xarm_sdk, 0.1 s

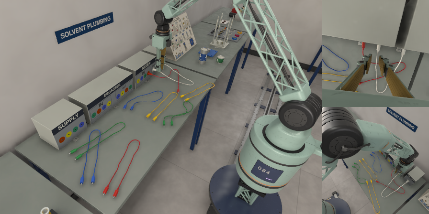R -161 -837 912, 0 -1 -100, -100 -4 0, 30. Camera 959 -192 1651, -67 -37 -65, -52 85 5
arm.set_servo_cartesian([-161.2, -836.7, 911.7, -179.8, -0.6, -87.9])
arm.set_gripper_position(146)

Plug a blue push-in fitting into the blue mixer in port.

arm.set_servo_cartesian([-130.4, -824.1, 918.7, -179.8, -0.1, -79.9])
